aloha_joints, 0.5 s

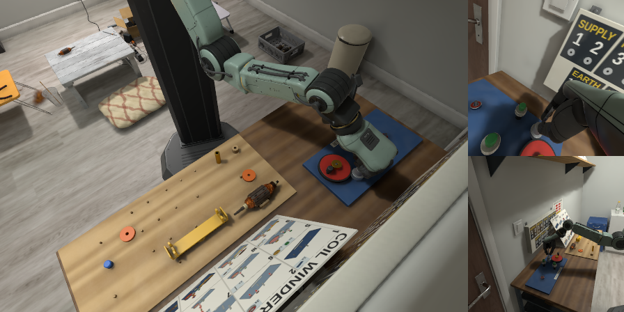R joints -31 30 81 11 -71 4, 644 419 91, -7 20 -98, 85 52 4, 0, tips 20 44 148, 22 67 150, 8 54 76, -13 52 68. Torso joints 697. Base. Camera 902 35 673, -54 9 -84, 23 97 -5
[-0.541, 0.522, 1.415, 0.185, -1.243, 0.062, 0.00, 0.020, 0.044, 0.148, 0.022, 0.067, 0.150, 0.008, 0.054, 0.076, -0.013, 0.052, 0.068, 0.697, 0.000, 0.000, 0.000]

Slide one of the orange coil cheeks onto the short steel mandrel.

[-0.541, 0.522, 1.415, 0.185, -1.242, 0.062, 0.04, 0.020, 0.039, 0.148, 0.021, 0.073, 0.150, 0.008, 0.053, 0.079, -0.014, 0.050, 0.072, 0.697, 0.000, 0.000, 0.000]
